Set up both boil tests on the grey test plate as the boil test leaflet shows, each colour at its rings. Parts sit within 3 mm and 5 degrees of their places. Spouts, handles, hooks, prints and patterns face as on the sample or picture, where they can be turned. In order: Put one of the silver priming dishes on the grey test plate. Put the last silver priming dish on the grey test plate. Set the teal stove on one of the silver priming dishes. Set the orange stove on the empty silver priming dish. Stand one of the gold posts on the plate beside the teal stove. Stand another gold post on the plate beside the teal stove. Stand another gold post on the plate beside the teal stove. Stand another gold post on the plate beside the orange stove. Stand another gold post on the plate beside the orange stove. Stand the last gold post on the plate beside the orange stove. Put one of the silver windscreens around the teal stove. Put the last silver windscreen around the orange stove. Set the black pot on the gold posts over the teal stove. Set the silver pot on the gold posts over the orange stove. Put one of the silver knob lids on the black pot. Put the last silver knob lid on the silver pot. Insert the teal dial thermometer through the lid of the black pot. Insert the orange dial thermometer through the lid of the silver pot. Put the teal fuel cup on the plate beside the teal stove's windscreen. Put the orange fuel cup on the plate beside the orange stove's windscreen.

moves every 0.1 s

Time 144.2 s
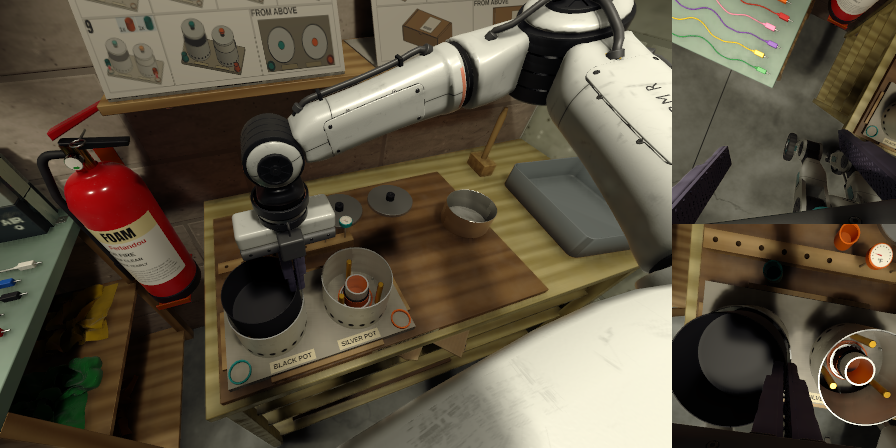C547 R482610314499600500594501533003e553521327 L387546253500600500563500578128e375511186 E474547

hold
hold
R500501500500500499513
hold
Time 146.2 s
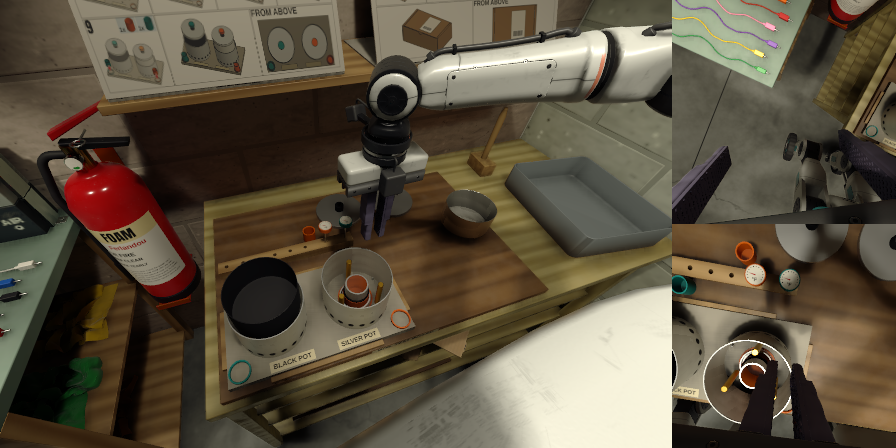C547 R519603340499600500594501533016e589523320 L387546253500600500563500578128e375511186 E474547

R541507529
R541508528
R541509528
R541509528
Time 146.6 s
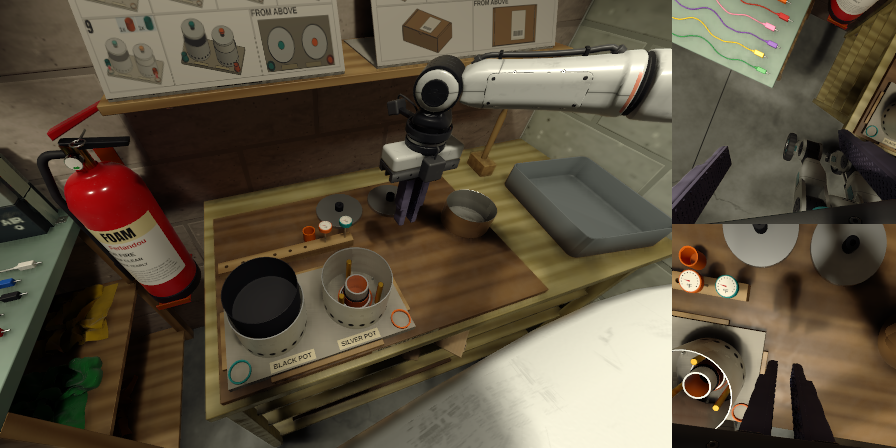C547 R537607352499600499594501533016e600527314 L387546253500600500563500578128e375511186 E474547

R541509528e513504491
R540510528
R540511529
R540512529
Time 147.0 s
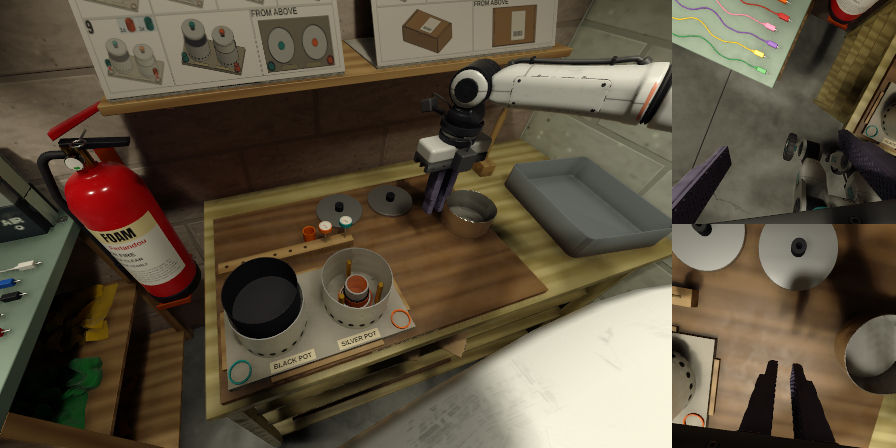C547 R555612365499600499594501533016e605530310 L387546253500600500563500578128e375511186 E474547

R539512527
R537513525
R531514522
R522514516501500499500e496501503
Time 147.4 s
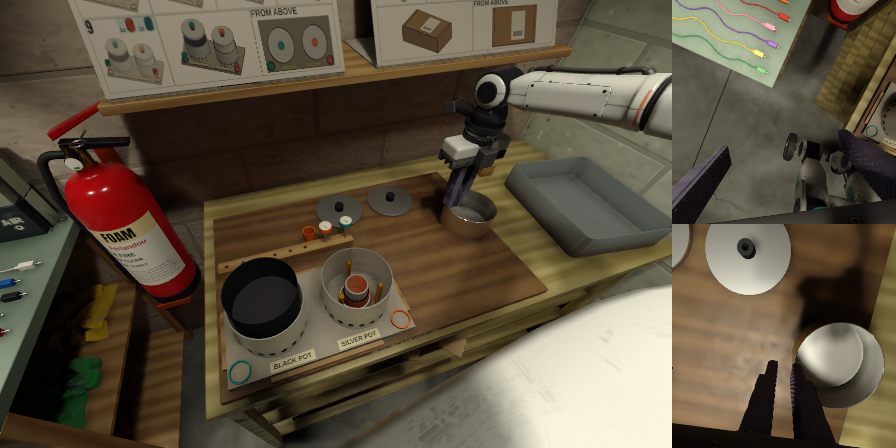C547 R570618375499600499594501533016e605533310 L387546253500600500563500578128e375511186 E474547

R513510509
hold
hold
R499500500
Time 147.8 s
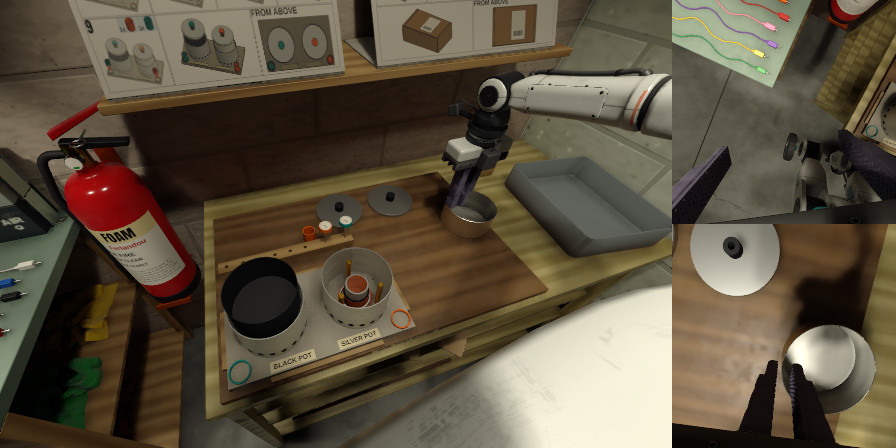C547 R573619377500600500594500533016e604533311 L387546253500600500563500578128e375511186 E474547

hold
R500504500
R500510500
R500518500
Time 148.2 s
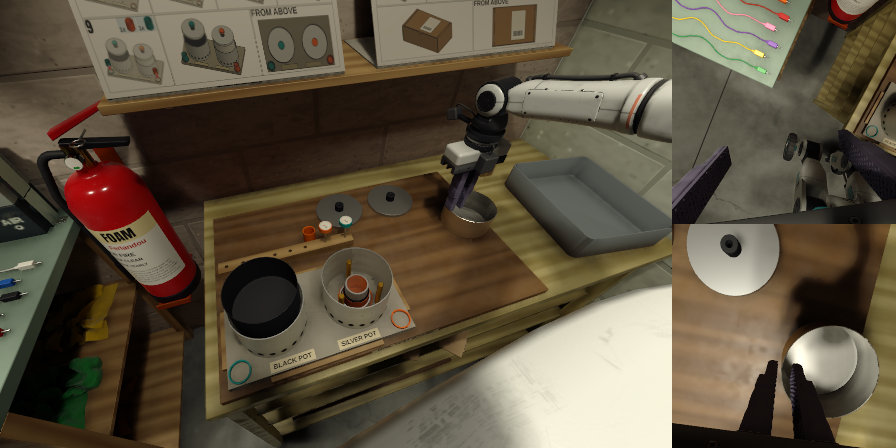C547 R573623377500600500594500533016e604533312 L387546253500600500563500578128e375511186 E474547

R499525500
R500524500
R500516500
R500508500
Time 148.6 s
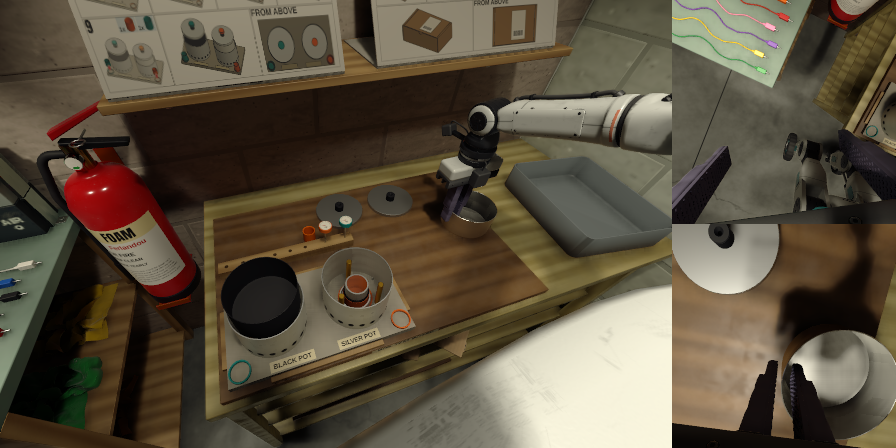C547 R572631377500600500594500533016e602536313 L387546253500600500563500578128e375511186 E474547

hold
R500500500
R500500500500500500494
hold
hold
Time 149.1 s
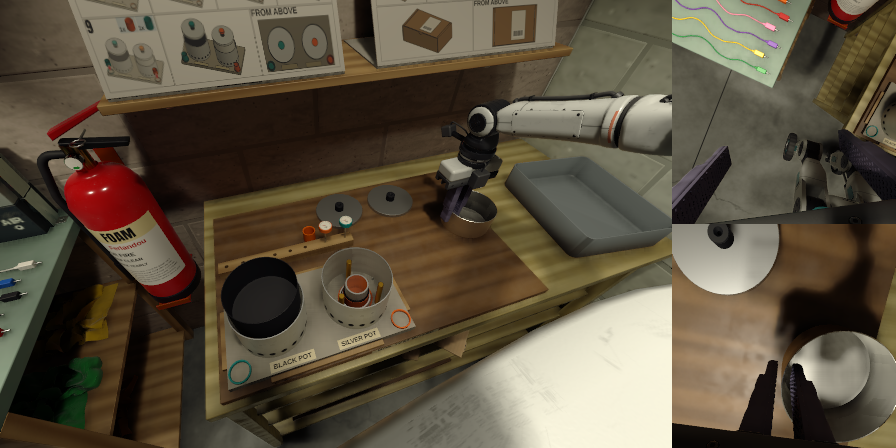C547 R572632377500600500594500533014e602537313 L387546253500600500563500578128e375511186 E474547

hold
R500500500500500500497
hold
R500500500500500500497
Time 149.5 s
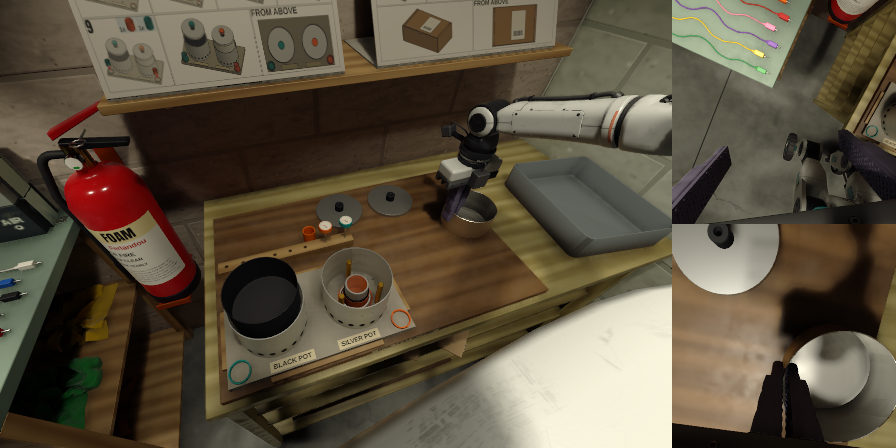C547 R573632377500600500594500533004e602537313 L387546253500600500563500578128e375511186 E474547

hold
R500499500
R500491500
R499481499
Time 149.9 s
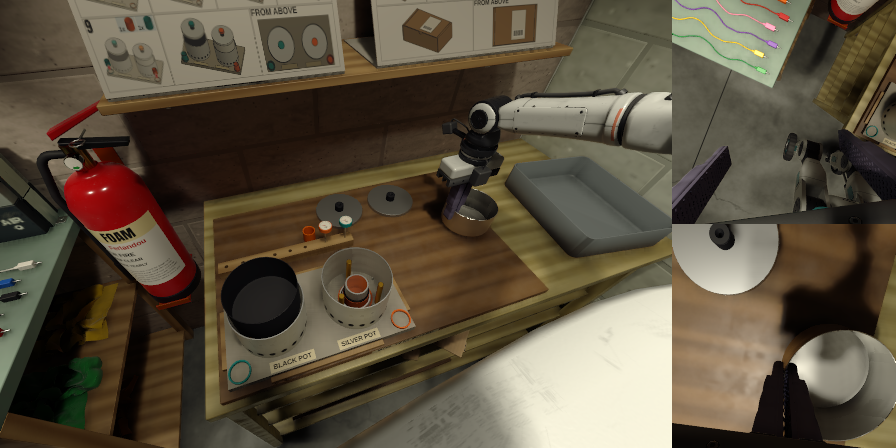C547 R573629377500600500594500533003e602536313 L387546253500600500563500578128e375511186 E474547

R493471495500500501504
R486467490500500500500
R476468482e505487495
R468472475
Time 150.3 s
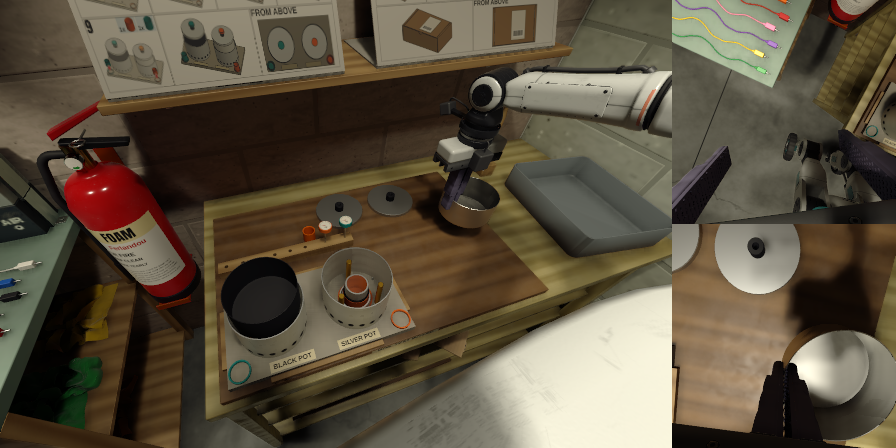C547 R564615371500600501594500533003e606532310 L387546253500600500563500578128e375511186 E474547

R464477472
R461482470
R460485469
R460487469e490491507
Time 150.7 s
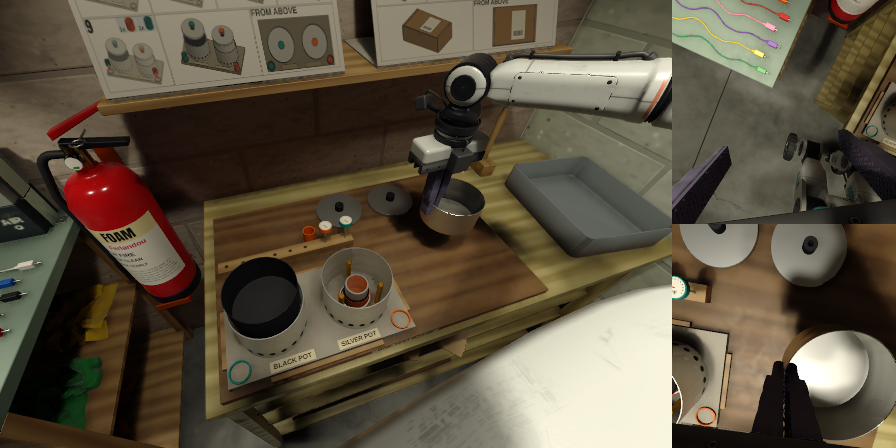C547 R547607357501600501594499533003e605529310 L387546253500600500563500578128e375511186 E474547

R459488469
R458490469
R459491469
R459492469
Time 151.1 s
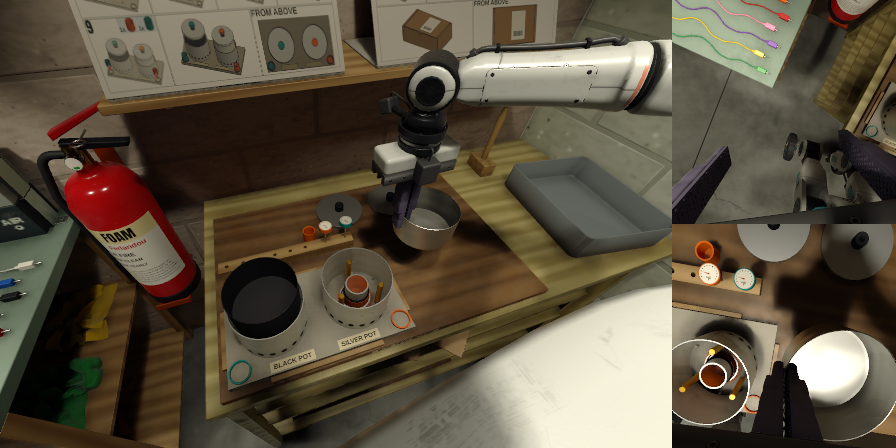C547 R529603343501600500594499533003e599525314 L387546253500600500563500578128e375511186 E474547

R459494468e476489513
R459495468e470489514
R458496468e467490514
R459498468e465491513
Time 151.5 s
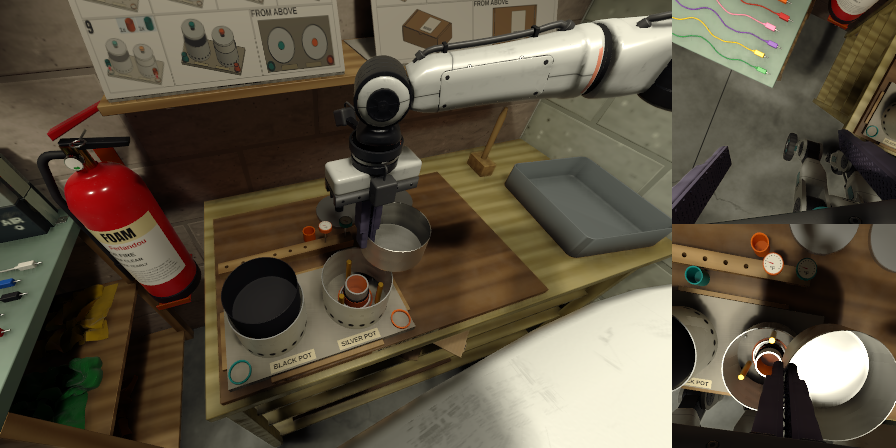C547 R510601329501600500594499533003e585521321 L387546253500600500563500578128e375511186 E474547

R461500471e465492511
R465503473e466495509
R474506480
R483507487
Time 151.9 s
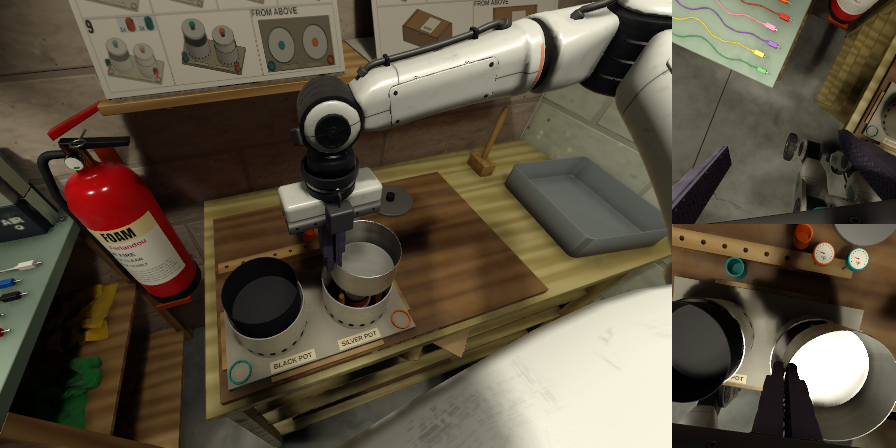C547 R497603319501600500594499533003e570519325 L387546253500600500563500578128e375511186 E474547

R492505494
hold
hold
hold
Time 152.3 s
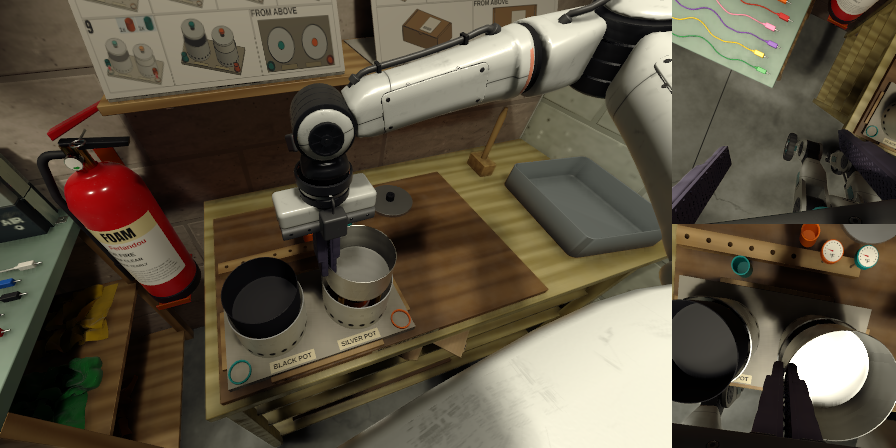C547 R495603318500600500594500533003e568519326 L387546253500600500563500578128e375511186 E474547

R500503500
R500507500
R500508500
R500507501
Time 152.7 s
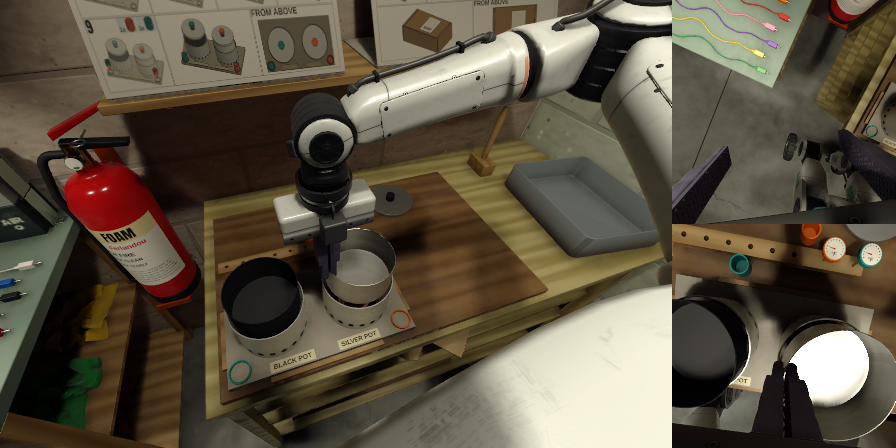C547 R495606318500600500594500533003e568520326 L387546253500600500563500578128e375511186 E474547

R500508500
R500509500
R500507500
R500505500
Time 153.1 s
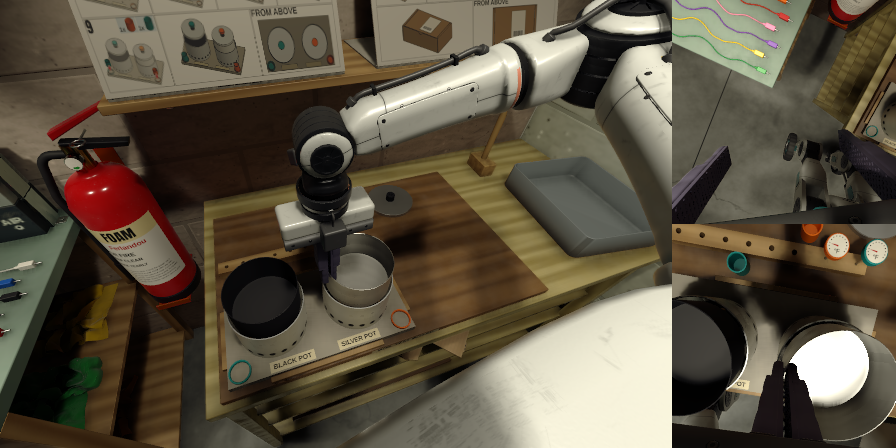C547 R495610318500600500594500533003e567522326 L387546253500600500563500578128e375511186 E474547

hold
hold
hold
R500501500500500500513
hold
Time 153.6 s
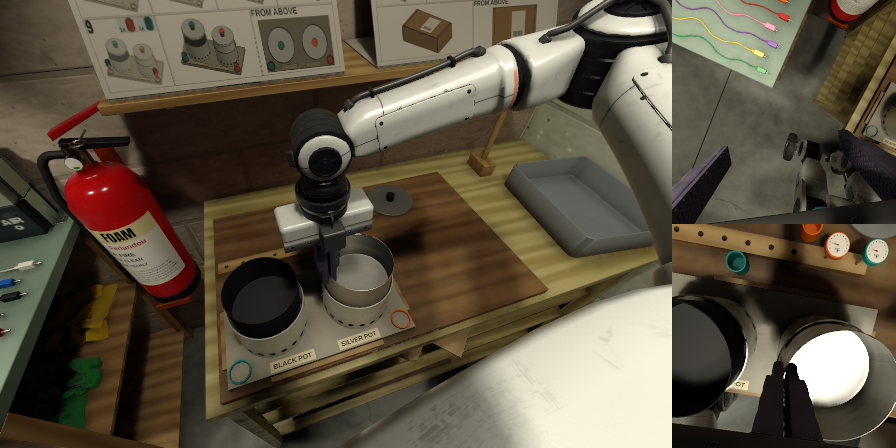C547 R495610318501600500594499533003e567522327 L387546253500600500563500578128e375511186 E474547

hold
hold
hold
hold
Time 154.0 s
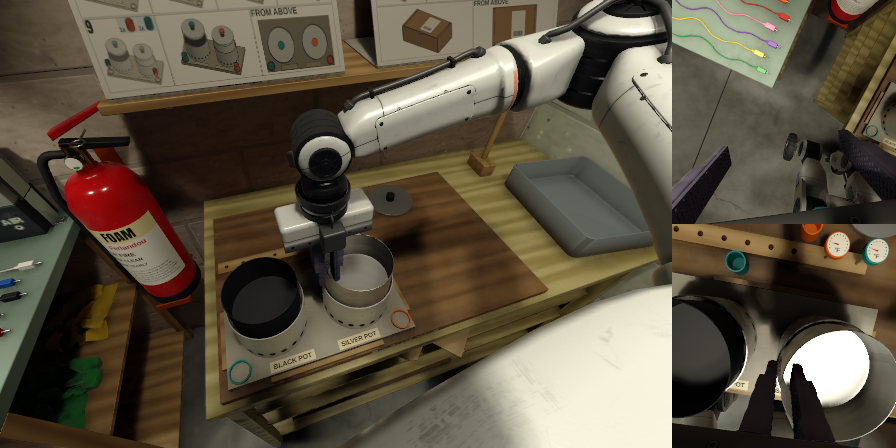C547 R496610318501600500594499533016e567522327 L387546253500600500563500578128e375511186 E474547

R500497500
R500483500
R500469502
R501470512501500501500e507485495
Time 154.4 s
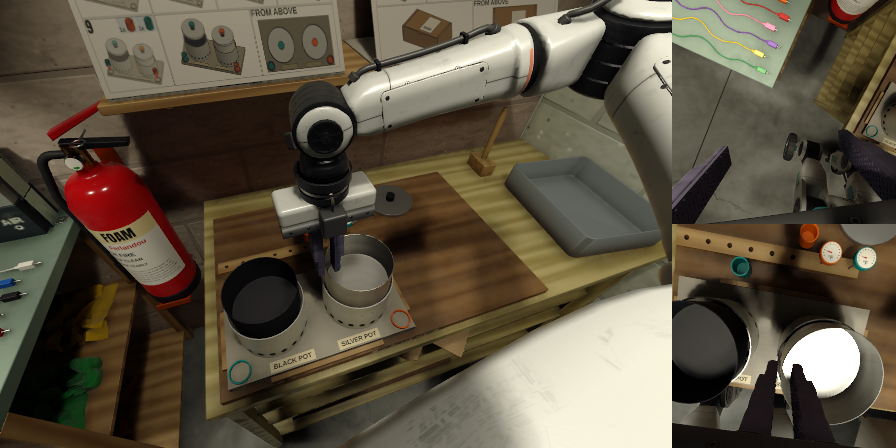C547 R496601319500600501594499533016e568519326 L387546253500600500563500578128e375511186 E474547

R502479525501500501507
R503491540503500502500
R504502550506500502515
R505509554509500503500
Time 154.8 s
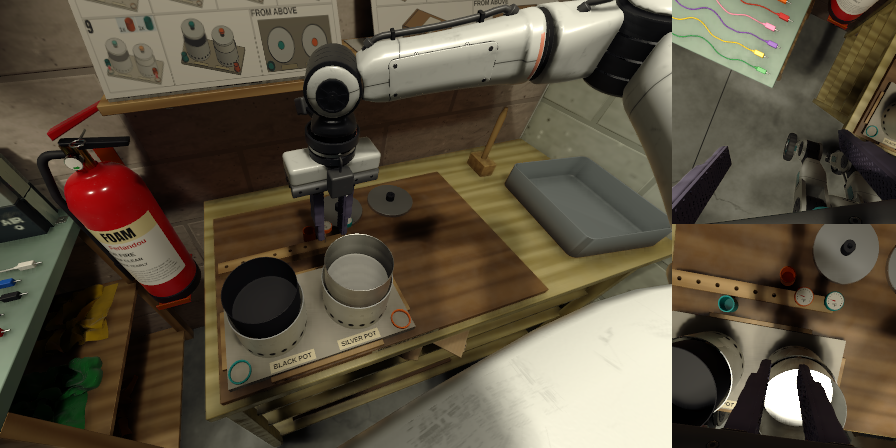C547 R497599337497600507594500533031e572519325 L387546253500600500563500578128e375511186 E474547

R504512554511500504506e507507500
R503515554512500504500e506506500
R503517554513500504504
R503520553513500504500
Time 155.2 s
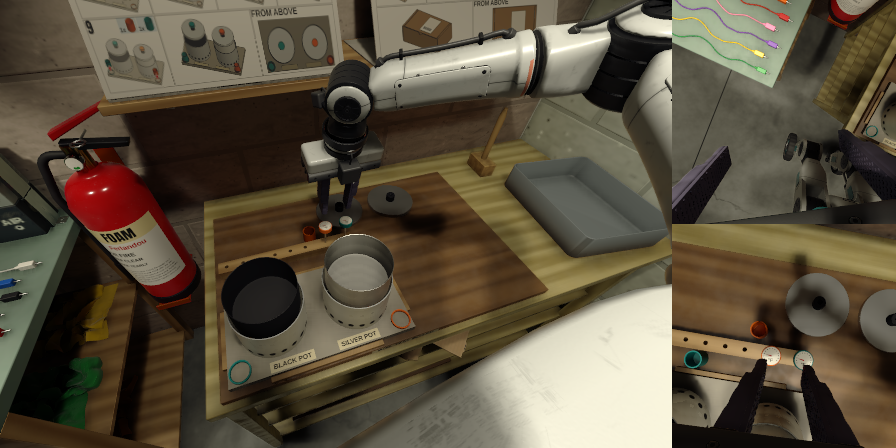C547 R499606361492597524594500533041e575523325 L387546253500600500563500578128e375511186 E474547

R503522551513500505500
R503523550512500505500
R504525548511500504500e496515503
R503528544509500503500e493515503
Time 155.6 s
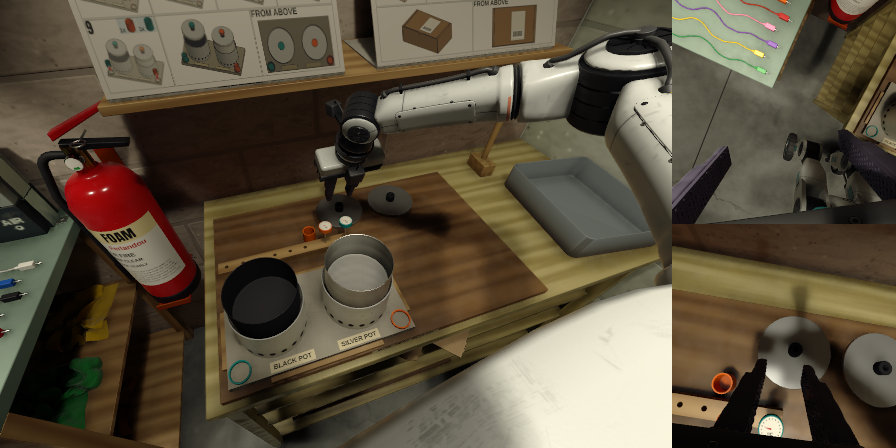C547 R501617383486591539594500533041e575530326 L387546253500600500563500578128e375511186 E474547

R502529537507500502500e491517503
R501528525504500502500e490516503
R500523514502500501500
R499513506
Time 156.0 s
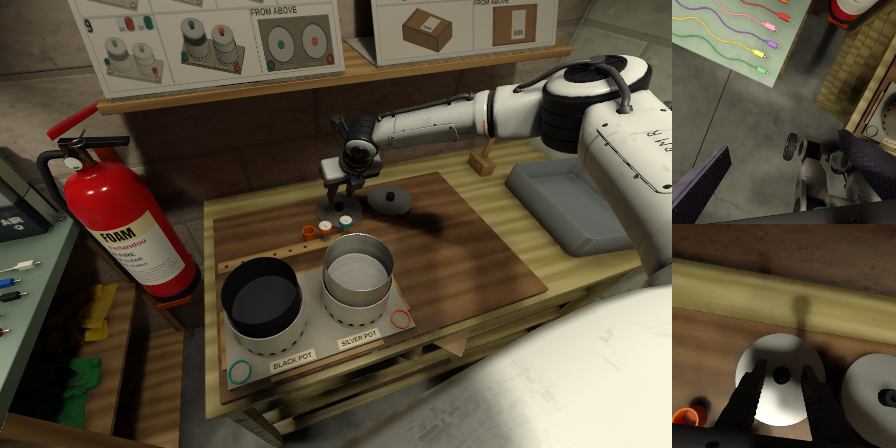C547 R502627393485589544594500533041e570536327 L387546253500600500563500578128e375511186 E474547

hold
hold
hold
hold
hold
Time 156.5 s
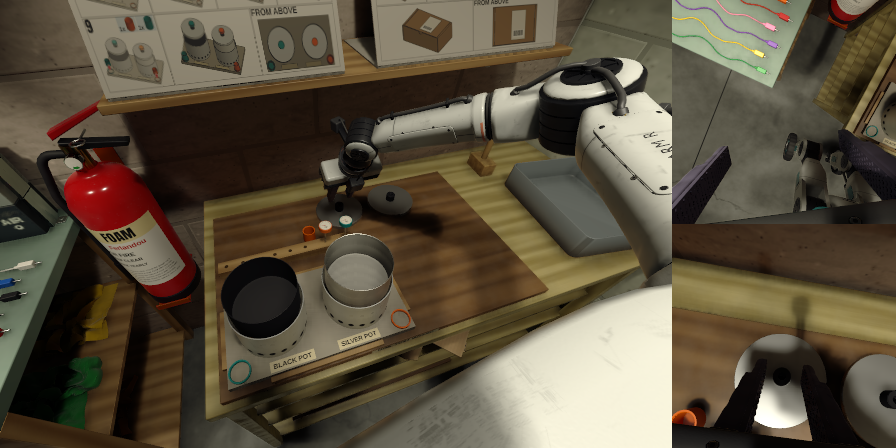C547 R501627393485589544594500533041e570537327 L387546253500600500563500578128e375511186 E474547

R500507499
R500514498
R500516499
R500515500
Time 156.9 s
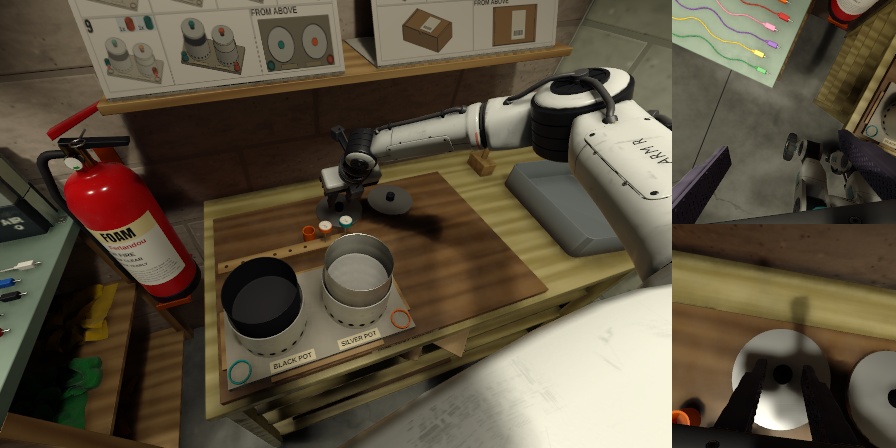C547 R502633393485589544594500533041e569539327 L387546253500600500563500578128e375511186 E474547

R500512499
R500508500
hold
R500502500
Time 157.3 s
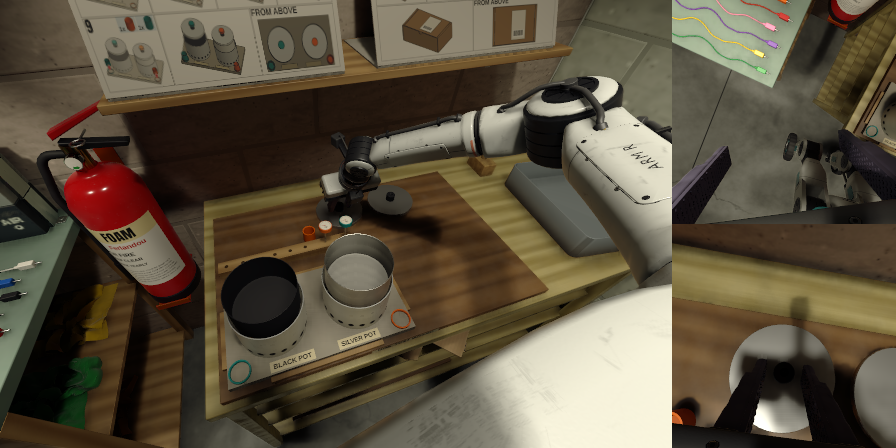C547 R502636393485589544594500533041e568541328 L387546253500600500563500578128e375511186 E474547

R500500500501500500476
hold
hold
hold
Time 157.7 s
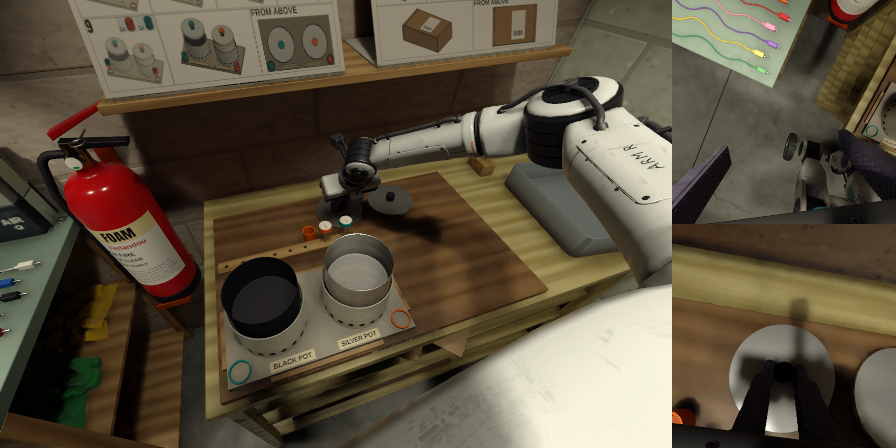C547 R501636393485588545594500533023e568541327 L387546253500600500563500578128e375511186 E474547

R500499500
R500493500
R500484500
R500473499
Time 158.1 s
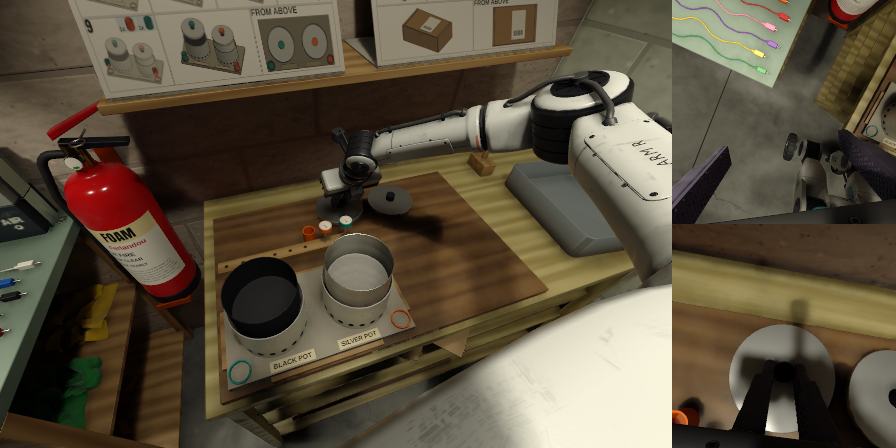C547 R502631392485588545594500533023e569540327 L387546253500600500563500578128e375511186 E474547

R498464496e508480498
R496458491e508477498
R494455486e508476497
R491458478499500500500e508478496
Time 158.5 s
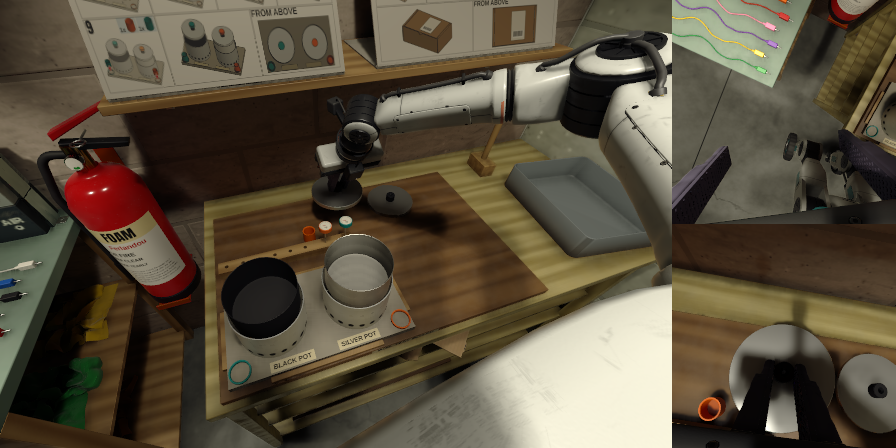C547 R499612388485588545594500533023e574531326 L387546253500600500563500578128e375511186 E474547

R489461472e506480496
R486468465e502483497
R484473461e498484498
R482479459e494486499
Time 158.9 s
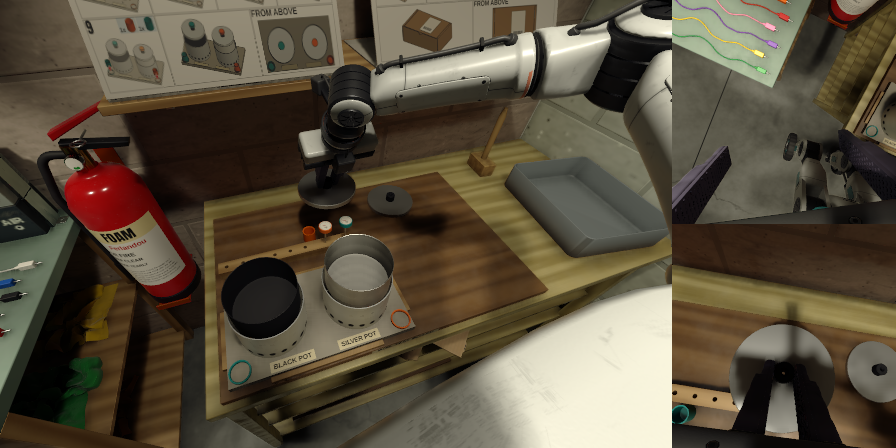C547 R493599372484588545594500533023e575523325 L387546253500600500563500578128e375511186 E474547

R481483457e490488500
R481487455e487488500
R481489454e484487500
R481492454
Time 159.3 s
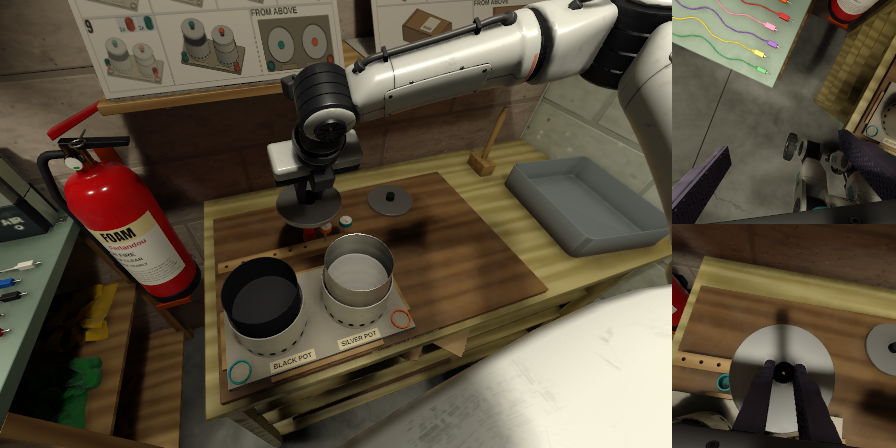C547 R485593352484588545594500533023e569517325 L387546253500600500563500578128e375511186 E474547

R481494454
R481496454
R481497454
R480498453e465491498
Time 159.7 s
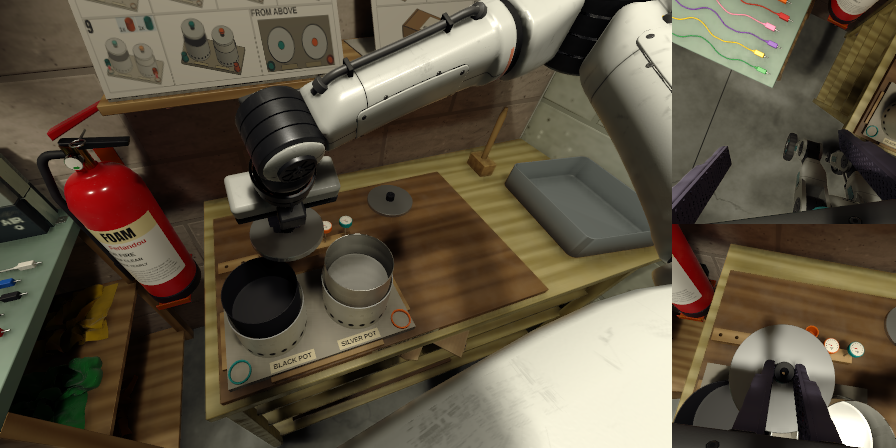C547 R476591331485588545594500533023e557513325 L387546253500600500563500578128e375511186 E474547

R481501454e462492496
R482504457e463496495
R484507462e465500494
R489509473e473502495
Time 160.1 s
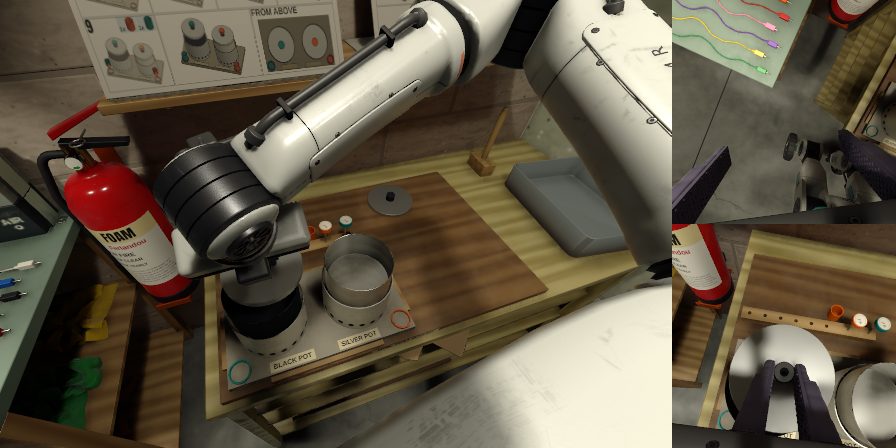C547 R469593313485588545594500533023e540511323 L387546253500600500563500578128e375511186 E474547

R493511484
R497508493
hold
R500500500
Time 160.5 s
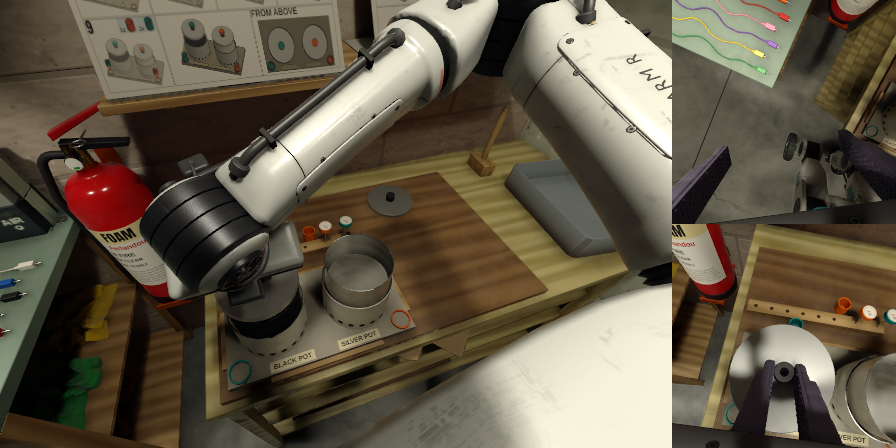C547 R467596310485588544594500533023e536513322 L387546253500600500563500578128e375511186 E474547

hold
R500500500
R500504500
R500508500
R500508500
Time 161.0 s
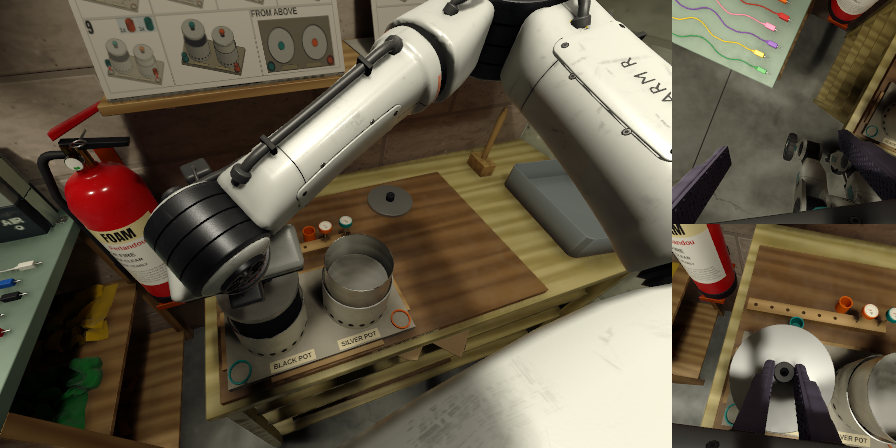C547 R467597310485588544594500533023e535514322 L387546253500600500563500578128e375511186 E474547

R500506500
R500506500
R500506500
hold
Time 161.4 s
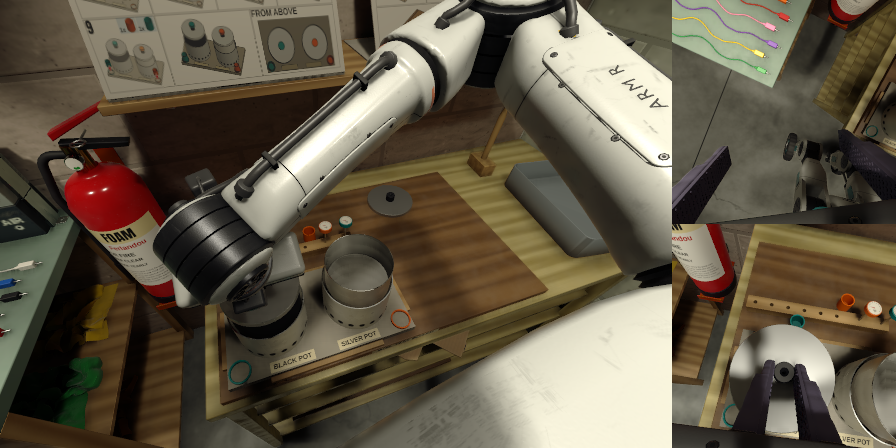C547 R467600310485588544594500533023e534515323 L387546253500600500563500578128e375511186 E474547

hold
R500501500
hold
R500501500500500500519
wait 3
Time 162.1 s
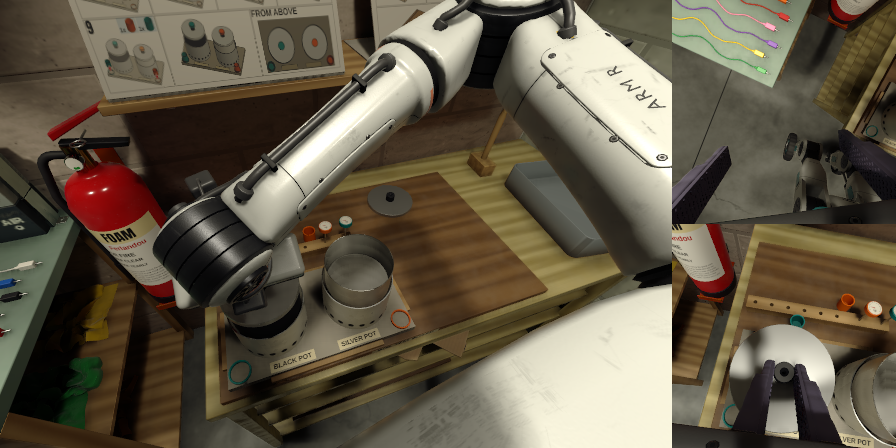C547 R467600310485588544594500533029e534515323 L387546253500600500563500578128e375511186 E474547

hold
hold
R500498500
R500489500
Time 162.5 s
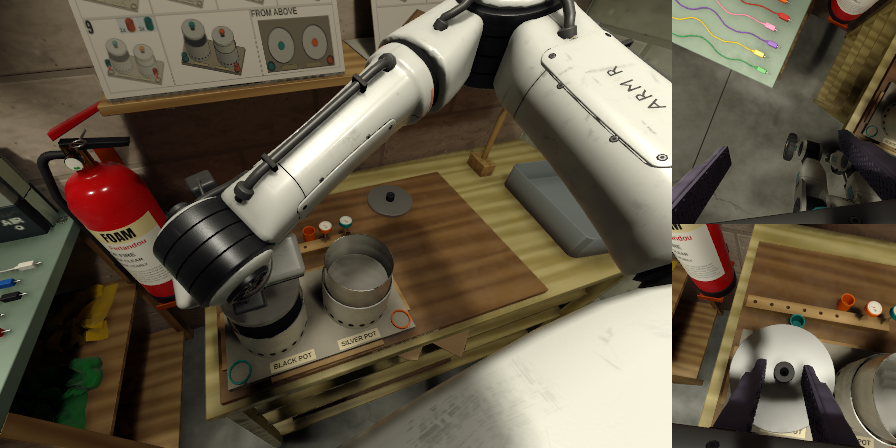C547 R467600310485588544594500533042e534515323 L387546253500600500563500578128e375511186 E474547

R501480501
R508480510
R515485520
R523494531e540497506
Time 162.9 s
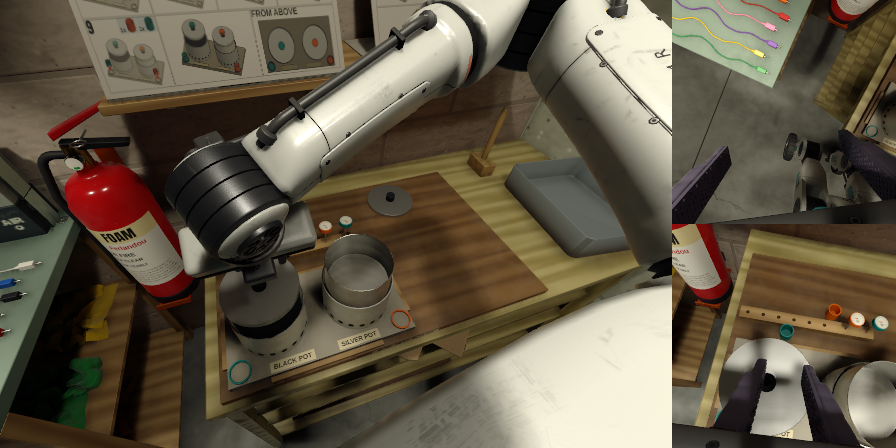C547 R472592316484588544594500533042e542512323 L387546253500600500563500578128e375511186 E474547

R529501538e548502506
R530506540e548507504
R530509539e546511502
R530511540e543511499
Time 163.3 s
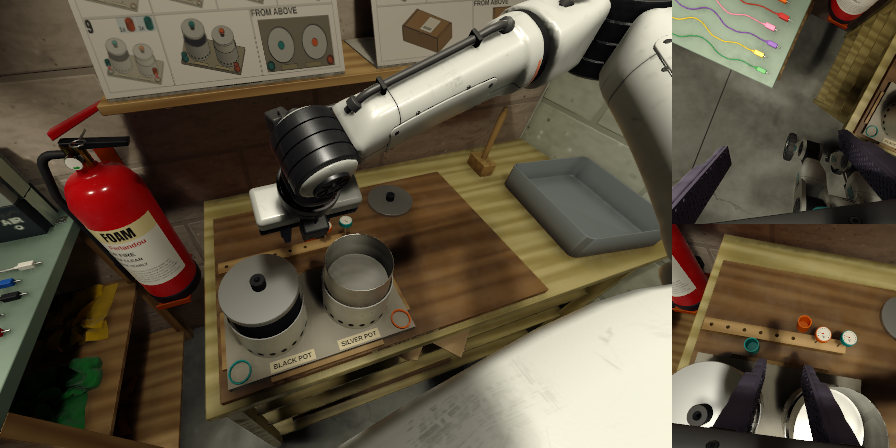C547 R485595334484588544594500533042e563514325 L387546253500600500563500578128e375511186 E474547

R530512540e541512497
R530512539e538513495
R530513539e534512493
R529514539e531510492
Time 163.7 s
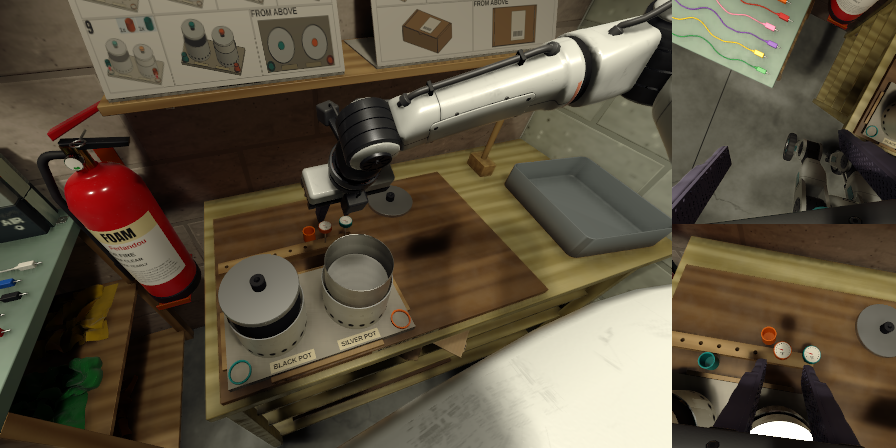C547 R499601352484588544594500533042e580520323 L387546253500600500563500578128e375511186 E474547

R529514538
R529515538
R530516539
R529516539
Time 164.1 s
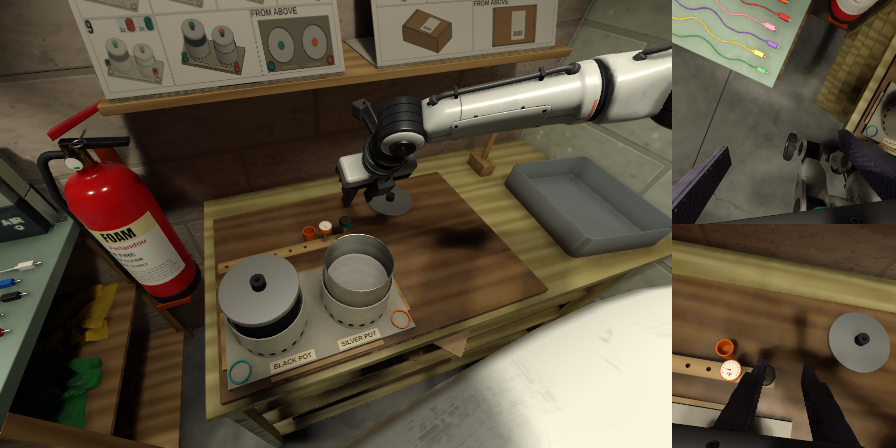C547 R512608369485588544594500533042e591525319 L387546253500600500563500578128e375511186 E474547

R529516538e511506495
R529517538
R528517538
R529519537
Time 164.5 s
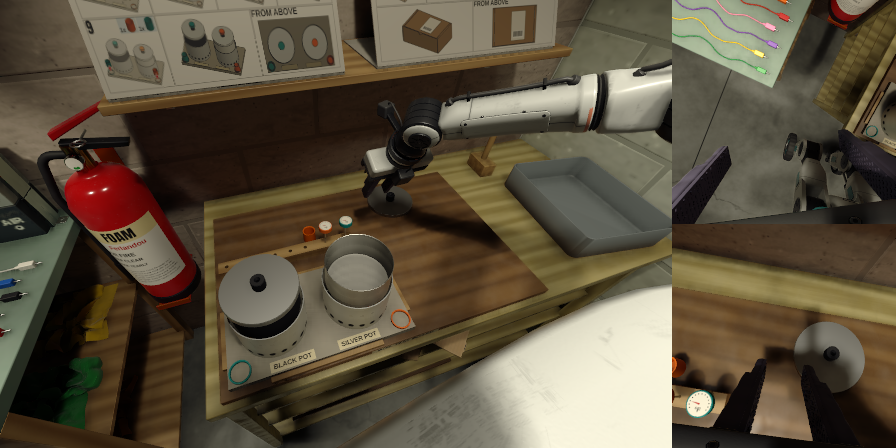C547 R525616386485588544594500533042e594529318 L387546253500600500563500578128e375511186 E474547

R528519537
R526519535
R523519532
R518518524e491506505
